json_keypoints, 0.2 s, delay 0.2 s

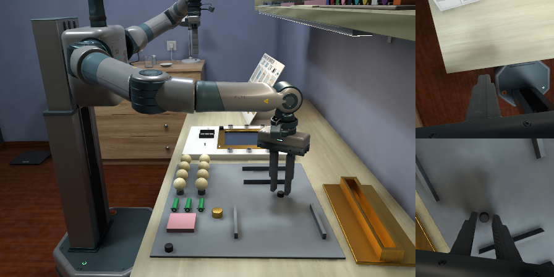R 702 -545 31, 0 0 -100, -86 51 0, 29. L 403 338 301, 0 0 -100, 0 -100 0, 0. Base. Camera 557 -1406 512, -6 93 -36, 100 5 -3
{"right": {"points": [701.8, -544.9, 150.9, 722.8, -557.5, 30.9, 680.6, -532.6, 30.9]}, "left": {"points": [402.2, 338.8, 421.5, 402.6, 328.4, 301.5, 402.5, 348.4, 301.4]}, "base": [0.0, 0.0, 0.000]}

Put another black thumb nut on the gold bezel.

{"right": {"points": [701.8, -546.4, 140.7, 723.1, -558.2, 20.7, 680.9, -533.3, 20.8]}, "left": {"points": [402.2, 338.6, 421.5, 402.6, 328.2, 301.5, 402.5, 348.4, 301.5]}, "base": [0.0, -0.1, 0.000]}
